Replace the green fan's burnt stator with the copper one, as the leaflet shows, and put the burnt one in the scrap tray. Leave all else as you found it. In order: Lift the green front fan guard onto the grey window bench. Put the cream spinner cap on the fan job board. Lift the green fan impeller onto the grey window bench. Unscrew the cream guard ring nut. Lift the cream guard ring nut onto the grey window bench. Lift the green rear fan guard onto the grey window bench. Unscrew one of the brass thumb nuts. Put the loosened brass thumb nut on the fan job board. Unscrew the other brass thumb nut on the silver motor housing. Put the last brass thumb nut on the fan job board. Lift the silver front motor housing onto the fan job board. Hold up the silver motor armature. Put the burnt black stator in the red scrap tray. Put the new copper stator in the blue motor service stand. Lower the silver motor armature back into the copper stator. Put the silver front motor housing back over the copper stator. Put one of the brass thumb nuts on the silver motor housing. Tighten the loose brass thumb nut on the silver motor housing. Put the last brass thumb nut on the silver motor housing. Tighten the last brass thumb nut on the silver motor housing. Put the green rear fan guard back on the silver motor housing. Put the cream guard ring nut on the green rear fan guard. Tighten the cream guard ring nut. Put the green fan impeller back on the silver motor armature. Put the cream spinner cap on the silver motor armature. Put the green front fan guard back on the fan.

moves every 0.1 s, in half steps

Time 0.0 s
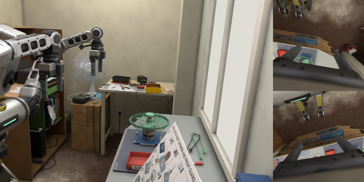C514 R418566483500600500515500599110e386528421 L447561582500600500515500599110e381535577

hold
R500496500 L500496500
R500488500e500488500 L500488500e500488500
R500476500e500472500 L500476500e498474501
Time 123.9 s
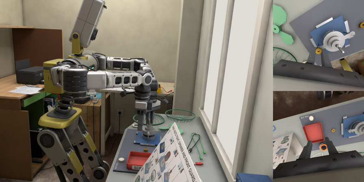C514 R508602494500600500510500599045e450543452 L523624562500600500437500423019e509554631

L500500500500382500500
L500500500500382500500
L500500500500382500500
L500498500500382500500
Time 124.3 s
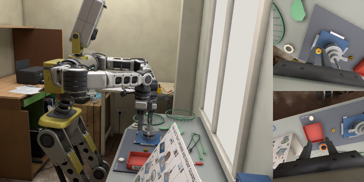C514 R508602494500600500510500599045e450543452 L523624562500600500518500402019e509554631

L500494500500382500500e502490499
L500490500500390500500
L500490500500432500500
L500496500500474500500
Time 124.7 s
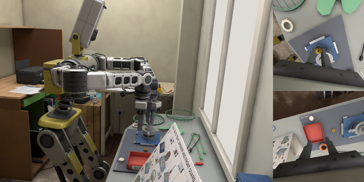C514 R508602494500600500510500599045e450544452 L523623562500600500573500431019e509553631

hold
hold
L498486501
L491474505
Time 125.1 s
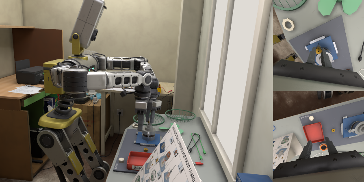C514 R508602494500600500510500599045e450544452 L523621562500600500573500432019e509552631

L476478515
L459498526
L443522538
L433544544
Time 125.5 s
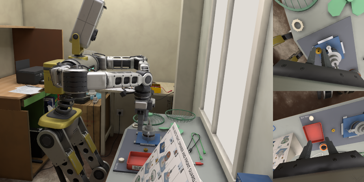C514 R508602494500600500510500599045e450544452 L513622568500600500573500432019e508551637

L436562542
L448570534
L468562521
L483548511
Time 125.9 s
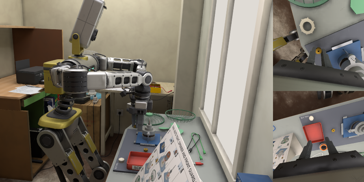C514 R508602494500600500510500599045e450544452 L504636575500600500573500432019e507557643

L493536503
L498526501
L502514499
hold
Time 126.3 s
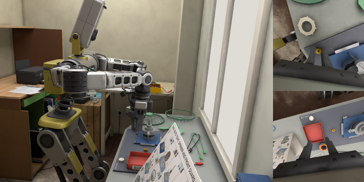C514 R508602494500600500510500599045e450544452 L503640575500600500573500432019e507561643

L500502500
hold
L500502500500500500510
L500502500500500500509
hold
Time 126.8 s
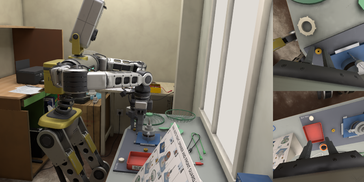C514 R508602494500600500510500599045e450544452 L503641575500600500573500432028e507561642

hold
L500496500500502500500
L501476502500512500500
L505454506500528500500
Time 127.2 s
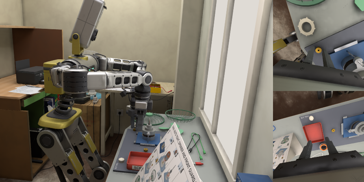C514 R508602494500600500510500599045e450544452 L503637575500600500569500427028e507560643

L511448517500564500500e498458520
L515452524500600500500e496458527
L517458527500616500500e493464529
R501500504 L515462529500620500500
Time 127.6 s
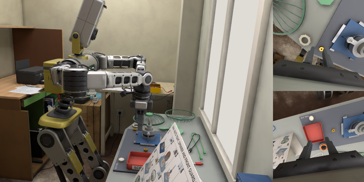C514 R508602494500600500510500599045e450543452 L506627580500600500504500400028e506551648

R506500523 L518464529500620500500
R512500550 L518468529501620502500
R520498582 L518466529500620500500
R523498602 L515468529500620500500
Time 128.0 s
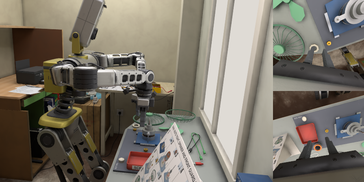C514 R512602507500600500510500599045e457542457 L510620586500600500425500434028e504547655

R525500614 L515468529500620500500
R528504617e576492572 L517468530500620500500e484480528
R529510618e573494580 L518468529500620500500e485480525
R526512615e567500582 L518470529500620500500e485488523
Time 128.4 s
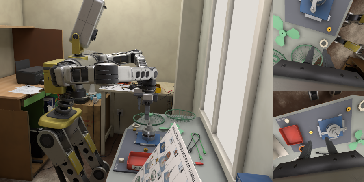C514 R518603532500600499510501599045e474541472 L514613593500600500401500516028e500543661

R523518602e556506578 L518470529500620500500
R520528585 L515470529500620500500
R513540554 L517470527500620500500
R506550526 L517470527502620499500
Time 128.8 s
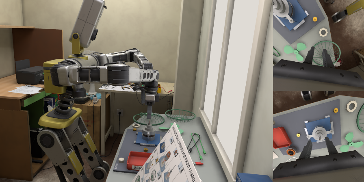C514 R521610547500600499510501599045e483543486 L518606599500600500450500586028e497542667

R503558507 L517472527502618499500
R501560502 L516474526501608502500e487490519
R500550500 L510484515501568502500e492492512
R499534498 L502494506500526500500
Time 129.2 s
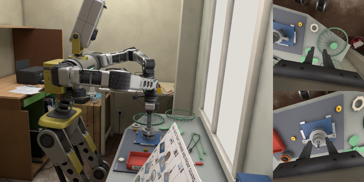C514 R521621548500600500510500599045e485549488 L520602603500600500510500599028e495541670

R500518500
hold
hold
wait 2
R502500499500500500460
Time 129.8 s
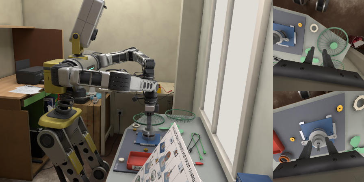C514 R521623548500600500510500599045e485551488 L520602603500600500511500599028e495541671

R503500497500500500460
R503500497500500500460
R502500499500500500490
R502500499500500500490
R502498499500500500490
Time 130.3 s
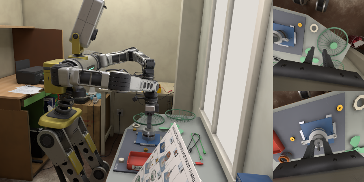C514 R522623548500600500510500599027e485551488 L520602603500600500510500599028e495541670

R502480499
R502458499
R500430500 L500500500
R500414500
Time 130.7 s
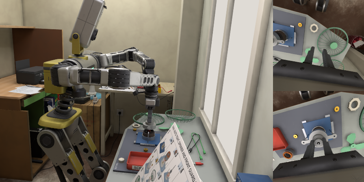C514 R522612547500600500510500599027e484547487 L520602603500600500511500599028e495541670

R499414498
R493428495
R479452481e481472474
R461478462e472480456
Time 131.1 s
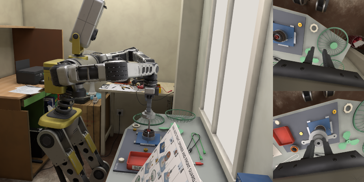C514 R519599545500600500510500599027e482539484 L520602603500600500510500599028e495541670

R442506438e457496432
R428530424e445514416
R426558424e443524423
R432578432
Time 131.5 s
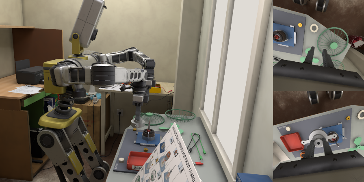C514 R504608529500600500510500599027e471541469 L520602603500600500511500599028e495541670

R447594448
R463602463
R478588479
R490566490
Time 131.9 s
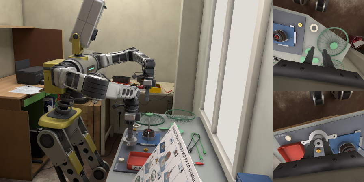C514 R497627522500600500510500599027e465551461 L520602603500600500510500599028e495541671

R497546497
R499532498
R500514500
hold
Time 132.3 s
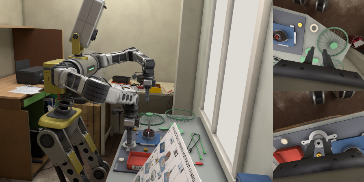C514 R497633522500600500510500599027e465554462 L520602603500600500510500599028e495541670

hold
R500502500500500500540 L501500473500500500496
R500502500500500500540 L503498443
R502502499500500500540 L504498412
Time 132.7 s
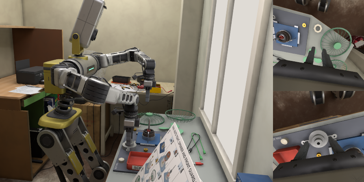C514 R497633522500600500510500599067e465555462 L520602595500600500511500599024e498541666

R502496499500500500512 L503500392
R500476500 L502502382e542494389
R502452496500504500500 L504504378e532494384
R508436481500518500500 L503510377
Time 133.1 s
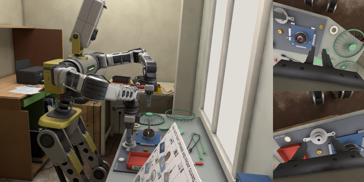C514 R497626521500600500513500599078e464552461 L521603570500600500510500599024e506540643

R515430462500534500500 L503516379
R525428439500554500500e460468473 L502520395
R532428422500570500500e453468471 L502528416
R536432414500576500500e453472474 L503544449
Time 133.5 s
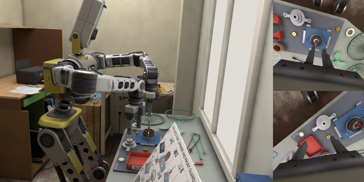C514 R503611507500600500553500585078e456545456 L521608549500600500511500599024e508543621

R536442417500574500500 L502558477
R530454432500560500500 L503564495
R519468451500544500500 L502566499
R511484473500524500500 L500554500
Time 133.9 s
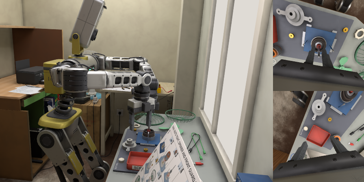C514 R508602494500600501582500557078e449543452 L521621547500600500510500599024e508551617

L500538500
L501520502
hold
hold
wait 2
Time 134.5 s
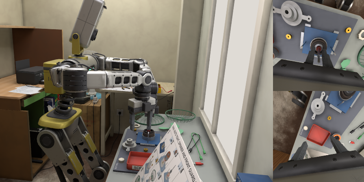C514 R508602494500600500583500556078e449543452 L521625548500600500510500599024e508553616

L501500502500500500476
hold
hold
R499500498
hold
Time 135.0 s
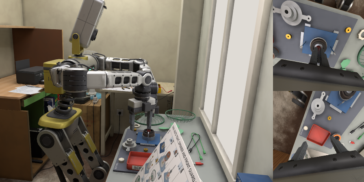C514 R508602494500600500583500556078e449543452 L522625548500600500510500599008e508553617

L500496500
L500482500
L500462500
L500440500
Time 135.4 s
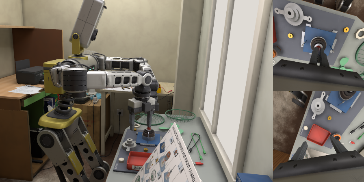C514 R508602494500600500583500556078e449543452 L522620548500600500511500599008e508551617

R501500504 L501428504
R507500525 L499434521
R513498551 L498448542
R519498580 L499462575
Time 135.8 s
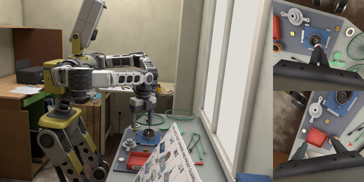C514 R510602501500600500583500556078e453542454 L521607554500600500511500599008e508544623

R524498599 L499470601e496472596
R527500612 L499482617
R529504615e578488571 L497490621
R529508615500500500500e574492579 L496496622
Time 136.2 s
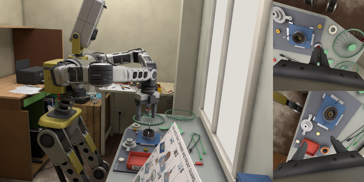C514 R516602525500600500583500556078e469540467 L521603579500600499510501599008e506540646

R527512612e568498584 L497500621
R522518603e557506580 L498506618
R519524587 L497506608
R514536558 L498506584
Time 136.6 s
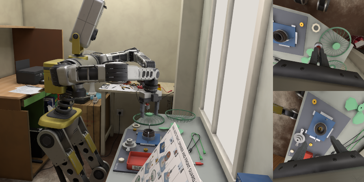C514 R521607546500600500583500556078e482541484 L520605603500600499510501599008e496542668

R508548529 L500504557
R505568509 L500502528
R501584502 L499500508
R500584500
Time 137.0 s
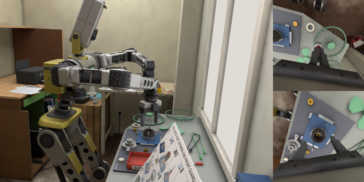C514 R522622548500600500583500556078e485548488 L521605608500600500511500599008e492543674

R499572498
R500552500
R500534500
R500516500
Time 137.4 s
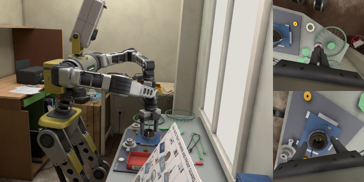C514 R522632548500600500583500556078e485555489 L520605608500600500511500599008e492543674

hold
hold
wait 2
R500500500500500500460
R500500500500500500460
